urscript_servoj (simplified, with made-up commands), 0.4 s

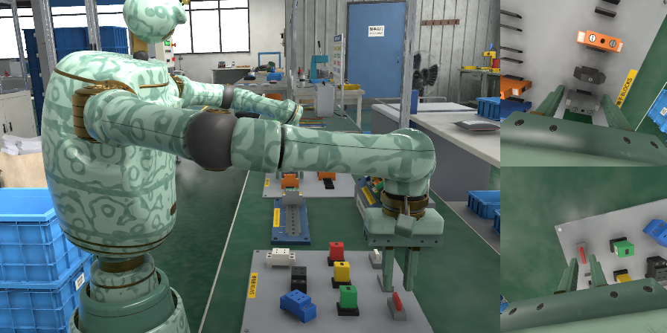R joints 98 42 -95 49 -118 100 67, 632 -419 57, -1 0 -100, -100 1 1, 21. L joints 84 65 -84 108 110 -99 -17, 473 340 21, 0 0 -100, -100 1 0, 70. Torso joints 245. Base. Camera 445 -1066 427, -7 96 -26, 100 7 -3
right: servoj([1.7168, 0.7269, -1.6508, 0.8549, -2.0631, 1.7538, 1.1650])
right: rq_move(206)
left: servoj([1.4694, 1.1397, -1.4690, 1.8841, 1.9219, -1.7323, -0.2999])
left: rq_move(93)
set_torso([0.245])
set_base([0.000, 0.000, 0.0000])

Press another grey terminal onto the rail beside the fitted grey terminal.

right: servoj([1.7166, 0.7265, -1.6508, 0.8539, -2.0630, 1.7537, 1.1645])
left: servoj([1.4695, 1.1383, -1.4691, 1.8819, 1.9222, -1.7324, -0.3008])
left: rq_move(151)
